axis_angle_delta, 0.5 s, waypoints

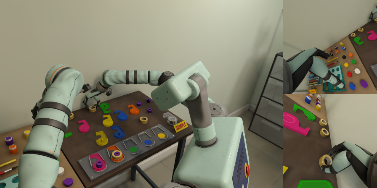R 762 -214 21, 0 0 -100, 87 50 0, 34, tips 13 16 104, 18 63 105, 4 64 105. L 576 203 254, 0 0 -100, -100 0 0, 81, tips 13 10 103, 18 -89 104, 3 -90 105. Base. Camera 88 579 689, 38 -78 -49, -88 -47 6

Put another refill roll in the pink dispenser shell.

right position: 0.1 0.0 1.3; gripper: 1.8; thumb: 0.1 1.1 -0.2; index: -0.1 -0.8 -0.1; middle: 0.0 -0.5 -0.2
base: 0.0 0.0 0.0
